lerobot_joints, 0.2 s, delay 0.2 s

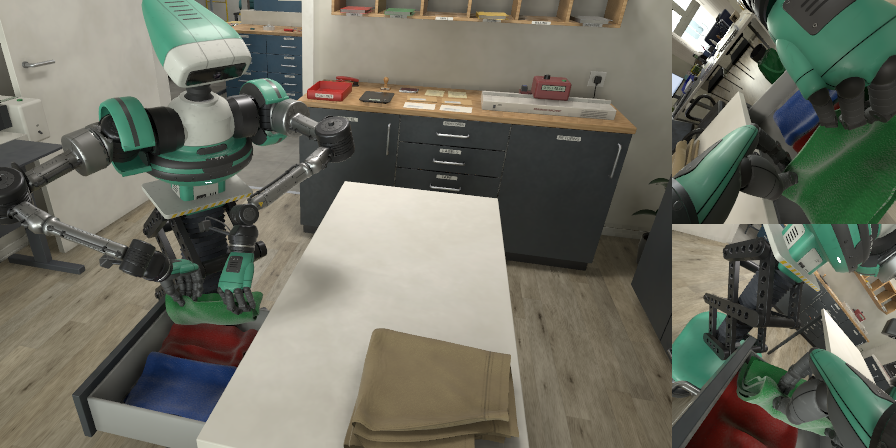R joints 65 75 -75 113 119 -73 -104, 344 -217 795, 4 16 -99, -60 79 10, 4, tips 14 34 125, 19 52 125, 7 52 127, -13 48 122, -28 49 109. L joints 99 9 -109 95 62 -50 44, 452 -128 793, 1 16 -99, -59 79 13, 4, tips 18 -33 125, 22 -52 126, 9 -51 126, -12 -47 122, -27 -49 109. Torso joints 207. Base. Camera 1323 -544 1520, -68 56 -47, 62 78 2
{"right_j1.pos": 64.7, "right_j2.pos": 75.2, "right_j3.pos": -75.4, "right_j4.pos": 113.1, "right_j5.pos": 119.1, "right_j6.pos": -72.9, "right_j7.pos": -103.5, "right_grip.pos": 4, "right_thumb_x.pos": 14.2, "right_thumb_y.pos": 33.6, "right_thumb_z.pos": 124.9, "right_index_x.pos": 18.8, "right_index_y.pos": 52.5, "right_index_z.pos": 125.4, "right_middle_x.pos": 7.3, "right_middle_y.pos": 51.9, "right_middle_z.pos": 127.3, "right_ring_x.pos": -13.1, "right_ring_y.pos": 48.0, "right_ring_z.pos": 122.2, "right_little_x.pos": -27.9, "right_little_y.pos": 48.9, "right_little_z.pos": 109.2, "left_j1.pos": 99.4, "left_j2.pos": 9.0, "left_j3.pos": -109.4, "left_j4.pos": 94.8, "left_j5.pos": 61.7, "left_j6.pos": -50.4, "left_j7.pos": 44.1, "left_grip.pos": 4, "left_thumb_x.pos": 18.2, "left_thumb_y.pos": -32.7, "left_thumb_z.pos": 125.3, "left_index_x.pos": 21.7, "left_index_y.pos": -51.9, "left_index_z.pos": 125.8, "left_middle_x.pos": 8.6, "left_middle_y.pos": -51.3, "left_middle_z.pos": 126.5, "left_ring_x.pos": -12.3, "left_ring_y.pos": -46.8, "left_ring_z.pos": 121.7, "left_little_x.pos": -27.5, "left_little_y.pos": -49.0, "left_little_z.pos": 109.2, "t1.pos": 206.6, "forward.pos": 0.0, "left.pos": 0.0, "turn_left.pos": 0.0}

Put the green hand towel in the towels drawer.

{"right_j1.pos": 64.6, "right_j2.pos": 75.1, "right_j3.pos": -75.3, "right_j4.pos": 112.3, "right_j5.pos": 119.1, "right_j6.pos": -73.2, "right_j7.pos": -104.1, "right_grip.pos": 0, "right_thumb_x.pos": 18.9, "right_thumb_y.pos": 69.2, "right_thumb_z.pos": 108.6, "right_index_x.pos": 19.7, "right_index_y.pos": 34.6, "right_index_z.pos": 117.0, "right_middle_x.pos": 5.1, "right_middle_y.pos": 38.6, "right_middle_z.pos": 120.4, "right_ring_x.pos": -12.7, "right_ring_y.pos": 46.7, "right_ring_z.pos": 121.6, "right_little_x.pos": -27.8, "right_little_y.pos": 49.5, "right_little_z.pos": 109.1, "left_j1.pos": 99.0, "left_j2.pos": 8.3, "left_j3.pos": -109.3, "left_j4.pos": 93.7, "left_j5.pos": 61.7, "left_j6.pos": -50.1, "left_j7.pos": 43.8, "left_grip.pos": 0, "left_thumb_x.pos": 19.5, "left_thumb_y.pos": -69.6, "left_thumb_z.pos": 108.3, "left_index_x.pos": 19.0, "left_index_y.pos": -33.3, "left_index_z.pos": 117.1, "left_middle_x.pos": 4.7, "left_middle_y.pos": -39.5, "left_middle_z.pos": 120.2, "left_ring_x.pos": -12.3, "left_ring_y.pos": -46.6, "left_ring_z.pos": 121.6, "left_little_x.pos": -27.1, "left_little_y.pos": -48.9, "left_little_z.pos": 109.1, "t1.pos": 206.6, "forward.pos": 0.0, "left.pos": 0.0, "turn_left.pos": 0.0}
